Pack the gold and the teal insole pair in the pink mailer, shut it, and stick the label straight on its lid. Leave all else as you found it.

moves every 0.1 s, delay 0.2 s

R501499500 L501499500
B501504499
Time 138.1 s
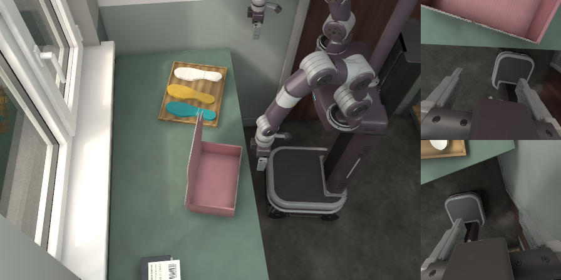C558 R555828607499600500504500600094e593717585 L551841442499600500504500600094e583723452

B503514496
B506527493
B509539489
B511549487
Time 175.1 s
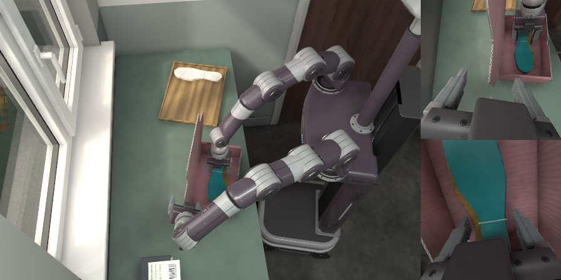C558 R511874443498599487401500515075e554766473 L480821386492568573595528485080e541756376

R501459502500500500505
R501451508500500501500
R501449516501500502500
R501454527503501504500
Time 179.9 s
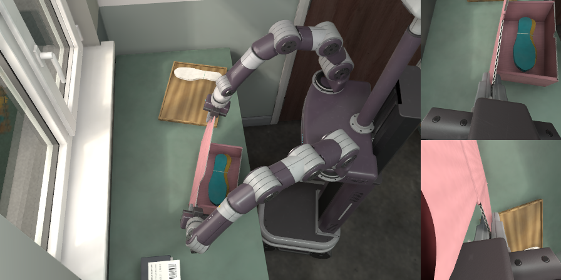C558 R502837484472596501407473525007e565731495 L487839389484566574596527496006e542757374

R509502497495519502500 L510501503505482499500
R508501496495519502500 L510502504505482499500
R509501495495519501500 L510502504505482499500
R508501494495519501500 L510502505506482500500
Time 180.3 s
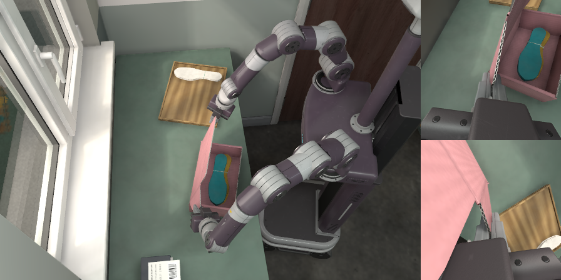C558 R506838482471596501418474551007e567730494 L491840389464560571593526525006e547750372

R508501494495519502500 L510502506506482500500
R507501493495519502500 L509501506505482499500
R507501493494519502500 L509501507505482499500
R506501493494518502500 L508501508505482500500
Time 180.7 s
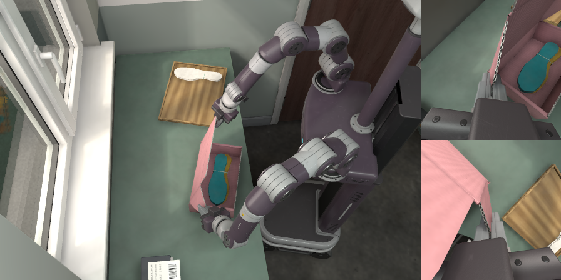C558 R509839480470595502436478574007e570731492 L495841390446555564583522552006e551747371

R505501492495518502500 L507501508505482500500
R505501491495518502500 L506501509506482500500
R505500491495518502500 L506500509506483500500
R504500491494518503500 L506500509506482501500
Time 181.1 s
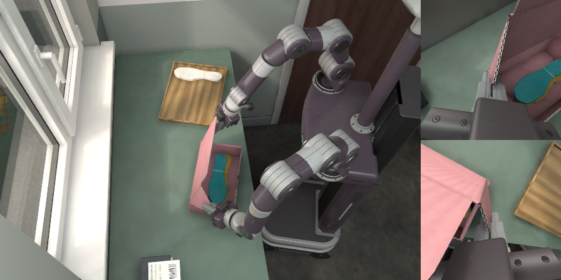C558 R511840476469595503460484590007e572732490 L498842393430551550565516574006e552746373

R503501491494518503500 L506501509505482501500e492505511
R503501491495518503500 L505501510505482501500e488507513
R503501491495518503500 L504501510506482501500
R502501491494517504500 L504501509506482502500
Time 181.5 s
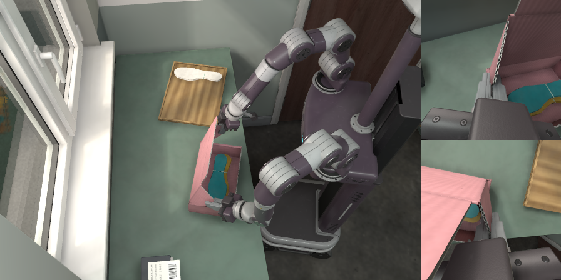C558 R513840472467594504486491599007e574734488 L500843396418547534543509590006e549748378

R502501492495516505500 L504501509506483503500
R504503493496514507500 L505503508506486505500
R506506494497511510500 L506505506505489508500
R508508496499506512500 L507507503504494511500
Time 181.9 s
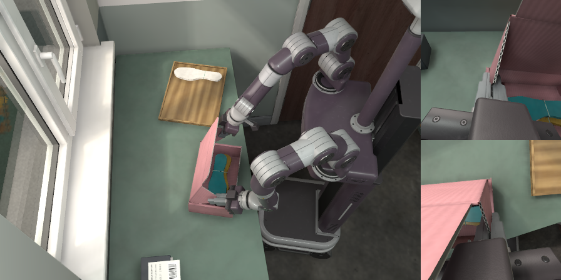C558 R513842468463593506512499599007e578738486 L502844399411542516518501598006e544753386

R509509499501502513500 L506508501503498513500
R509510500502499513500 L506508500501501514500
R508511501503498512500e513515499 L506509499500502514500
R508512503504497512500e504509493 L506509498500504513500
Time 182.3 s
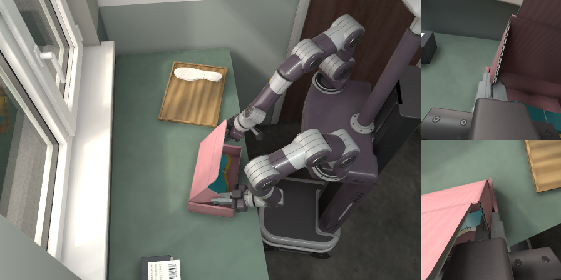C558 R516845467450586508520502598007e586745487 L505847400405529511510497599006e542765386

R507512503505496511516 L505509498499504513500
R506510503504496509500e499508493 L504507498499503510500
R505506503502497507500e495502492 L504505499499502507500
R507498501 L503503500499501504500
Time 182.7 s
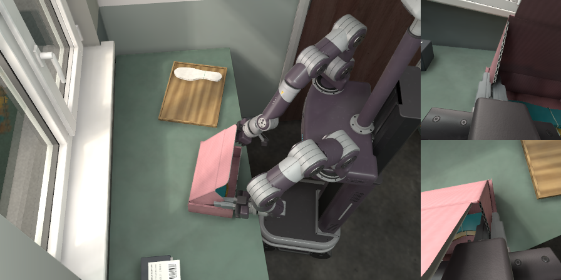C558 R519850467433574511514499599023e590752484 L507852399402508516516501599006e546784378

R511491499
R519480498
R527473501501501500500
R527476517504504498500
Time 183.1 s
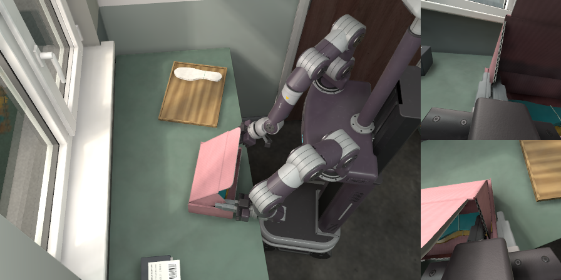C558 R523849467430571510512498599023e592747484 L507854399402503517517503598006e547787377

R521483533507506496500
R507485535508503494500 L500499501
R493483528510499493500
R481478518511495492500
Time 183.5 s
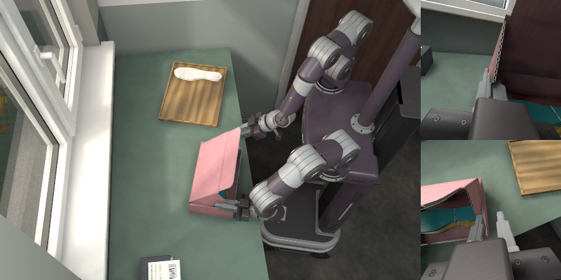C558 R533839475433572518516491598023e597737488 L508853399402503517517503598006e547787377

R474474510511491490500
R471472507511489490500
R471472505511489491540
R475474501511488491540
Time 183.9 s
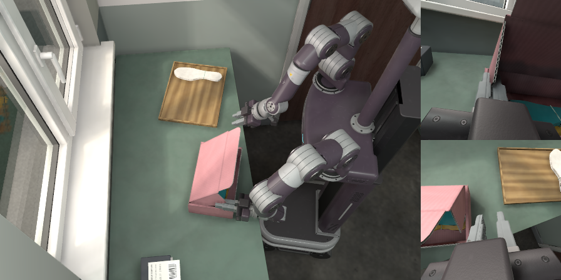C558 R524830481441577523504475597023e590727490 L508853399402503517517503598006e547787377

R480478494510488492540
R486483487509486494527
R491488481508484495500
R495491476506483496500
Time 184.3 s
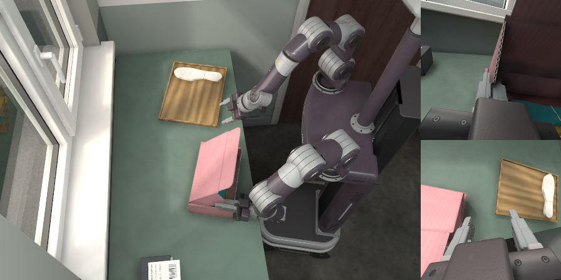C558 R513820480447581525483461591077e584721488 L507853399402503517517503598006e547787377

R497493473506483496500
R498493471506482496500
R498493471506483496500
R498494472505483495500
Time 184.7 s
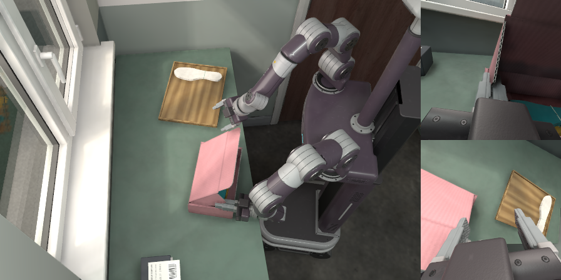C558 R511817471447582521461455580080e583720485 L507853399402503517517503598006e547787378

R498494472505483495500
R498494472506483496500
R498494473506483496500
R498494472506482496500
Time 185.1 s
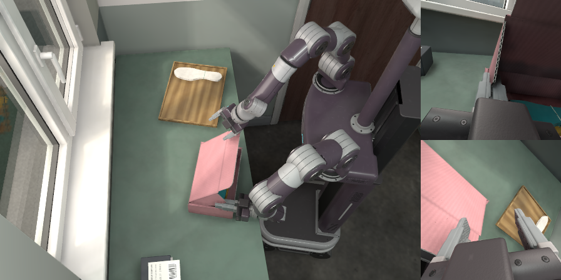C558 R509814456449585514437452561080e581720479 L507853399402503517517503598006e547787378

R498494472506483495500
R499494472506483495500
R500496473505483496500
R502499473505485497500
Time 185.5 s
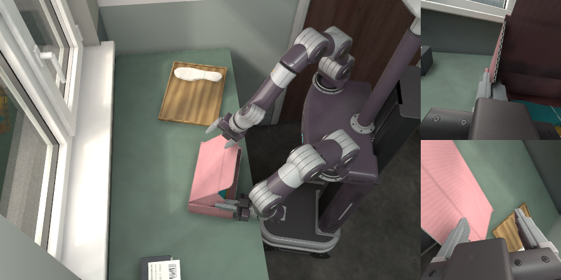C558 R508812445451587510422452540080e580721475 L507853399402503517517503598006e547787378

R504502473504488497500
R507506475503492498500
R510509478502496498500
R514514485500498497500
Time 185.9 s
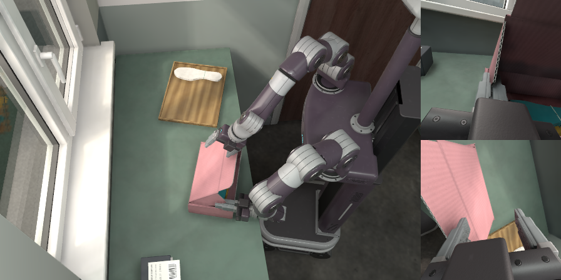C558 R509812433455589507413454518080e579725469 L507853399402503517517503598006e547787378

R516518494499499495500
R515523499499500493500
R511526501499500492500
R504529502498500492500
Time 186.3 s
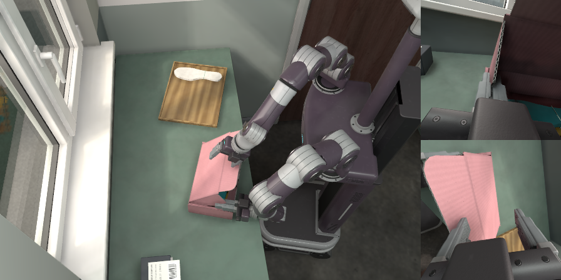C558 R514818425460592506409460513080e578729464 L507854399402503517517502598006e547787378

R499529503498501493500
R496526503499501494500
R494523503499501494500
R494521503499500495500
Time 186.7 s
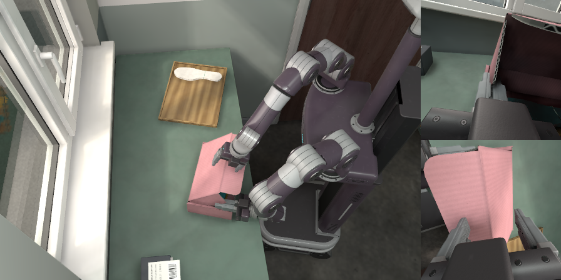C558 R516828425471596504406470514080e574734463 L507854399402504517517503598006e547787378

R494518504499500496488
R495514503
R495510503
R497507503
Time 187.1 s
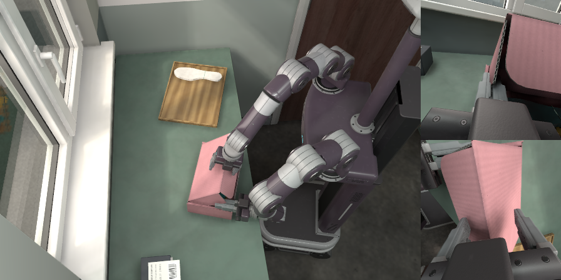C558 R513836426480598503403480514068e568743462 L507854398402504517517503598006e547787378

R498504503
R498502503
R499501502
Re497500497
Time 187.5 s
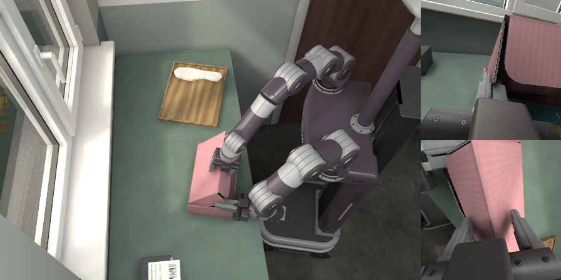C558 R512839426480598503403480514068e567744462 L507853399402503517517503598006e547787378

R500500502500501501472
hold
hold
hold
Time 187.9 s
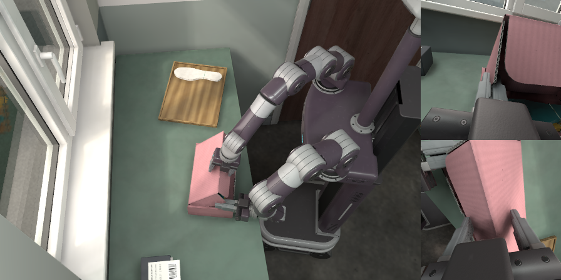C558 R511839426479598503403479515042e567744462 L507854399402504517517502598006e547787378

hold
hold
R501501499 L500498501500500500516
R501501497500501499500 L501498501
R500501498 L507499500
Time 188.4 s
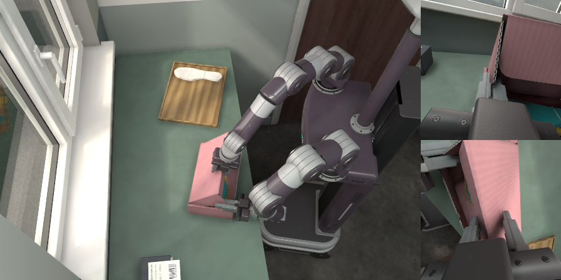C558 R511839426479598503403479515041e567744462 L507854399402503517517502598009e547787378

L515499498
L527498493
R501502501500500501500 L534497487
R504505501501500504500 L521497473
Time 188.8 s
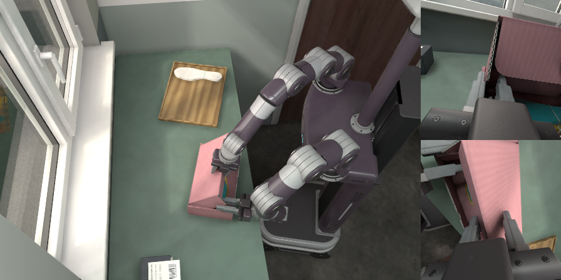C558 R511839425480598503403480516041e567745461 L512853398402504517517502598022e552788372

R507508502502501508500 L504498462499501500540
R509513502503501512500 L494497467495502500540
R511516501503500515500 L492495480490503499540
R512518501503499517500 L493493490486504498524
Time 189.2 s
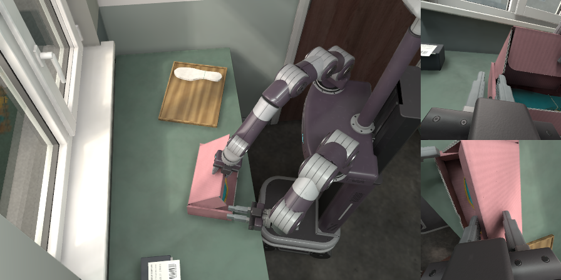C558 R512841425471596505406471516041e570744459 L518853385402504518518504598040e564785359

R511519501503499517500e515511485 L493493494483505498500
R510519500502500516500e513517484 L493493497482505499500
R508519500502500515500e512520485 L493493497482505498500
R506517501502500514500 L493492497482505498500
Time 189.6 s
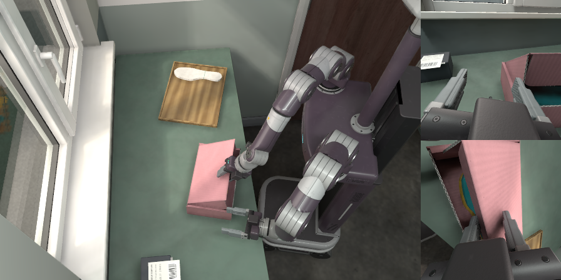C558 R516848424451587509414450514041e575747455 L515851381403510522524521595080e564778358

R505513501502500511500 L492492497482505498500
R506507501500500501500 L492493498482505498500
R508501501499500491509 L493492498482505498500
R509499501498500485500 L493492497482505498500
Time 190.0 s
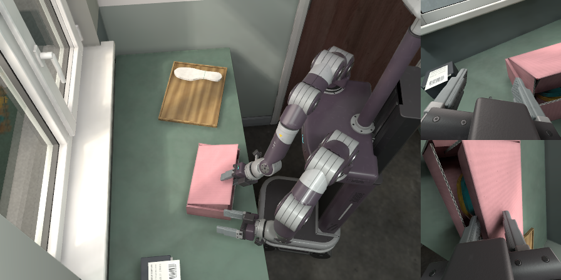C558 R519856424435575511426434512041e579755449 L511848379405520525532548582080e562767360

R509499500497500482514 L493492497482506498500
R509500500496500481500 L493492497482506498500
R510502499496500482515 L492492496482505498500
R511506499497500483500 L492492496483505498500
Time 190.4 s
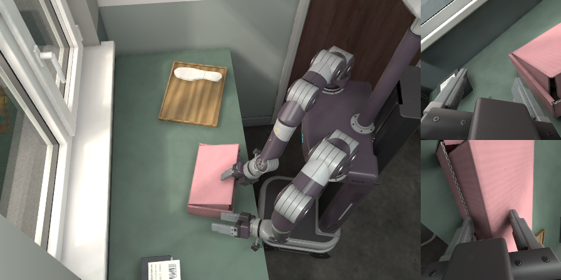C558 R522856423453588508413452514065e575750452 L508845377408530526540567563080e562757363

R510508499497500484500 L493492497483505499500
R508512499498500490500 L494492496482505499500
R505515500 L493492496482505498500
R503514501500500499500 L493492496482505498500
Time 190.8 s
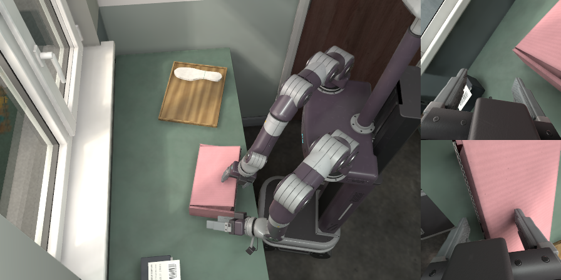C558 R526858423473596504405473516080e572750454 L504842376411538524545578543080e561752366

R502512501 L493492495482505498500
R502510502 L493492496482505498500
R502511502 L492493495482505498500
R502511502 L493495496485504498500
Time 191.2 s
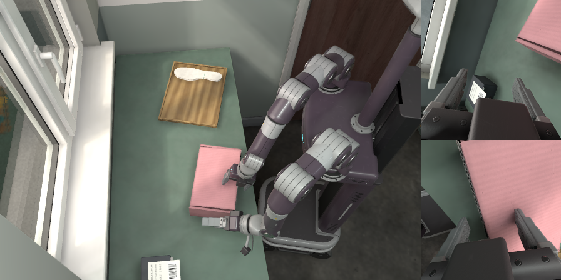C558 R526862422475597504405474516080e571754453 L501838373414548518550586513080e560743372

R502510502 L494496497489503499500
R502504502 L496497498494502499500
R502496503
R502482503
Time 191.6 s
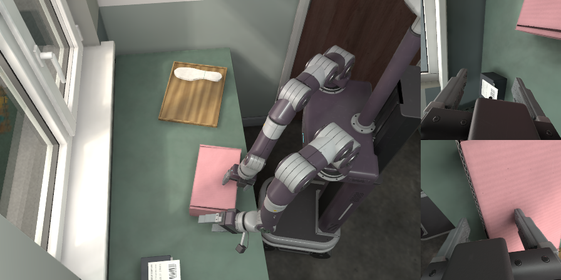C558 R526862422473596504405473516080e571754452 L498836372416553513552585493080e560739375

R502469502
R503470502
R502479501
R500489500 L501499501
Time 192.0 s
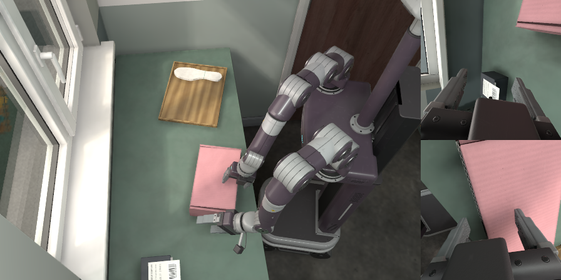C558 R526854422476597504404476516080e572746455 L498836371416553513553585492080e560739375

hold
R501499501
hold
R502499502
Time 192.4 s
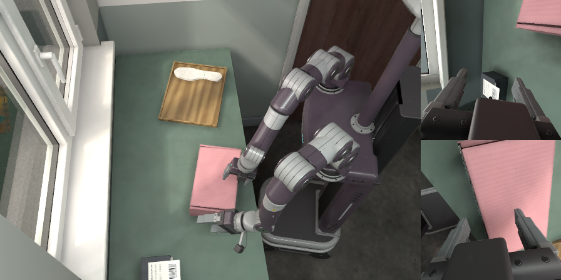C558 R526850422476597504404476516080e573744455 L498836371416553513553585492080e560739375

R503499507 L500499496500499500500
R504498514 L498501489500497500500
R506497526 L495503478500495500500
R507496537 L492504468500492500500
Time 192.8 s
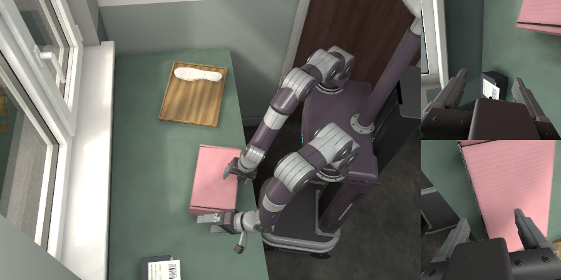C558 R527850423476597504404476516080e573743456 L497836370416553513553585492080e560739375

R509495546 L490505460499490500500
R511495551 L489507455499489500500
R512495553 L486512455500488500500
R511495552 L482517460500489500500
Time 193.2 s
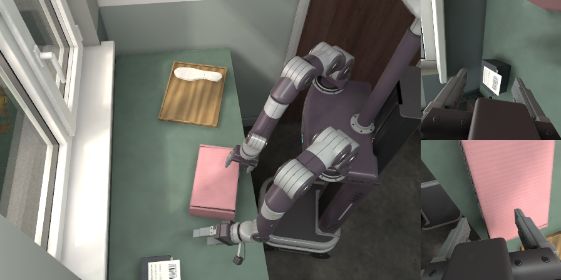C558 R529849438476597504404476516080e572736463 L494839357415553504553585498080e560743371

R511495552 L480522473499493500500
R511495553 L481524486
R511495554 L485519495
R511496552 L492511499
